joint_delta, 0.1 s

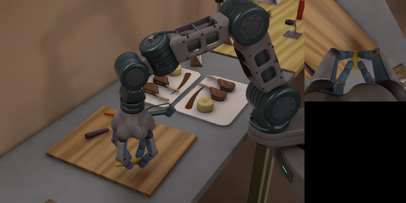R joints -10 -6 19 96 1 65 -41, 604 137 68, 0 0 -100, 55 84 0, 25, tips 0 -22 157, 23 0 158, 0 22 157, -20 0 157. Torso joints 551. Base. Camera 575 990 772, -2 -85 -53, -100 3 -1

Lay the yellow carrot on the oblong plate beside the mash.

R501502491511500498509485t500502499i496500498m500498500r503500499 B500500500
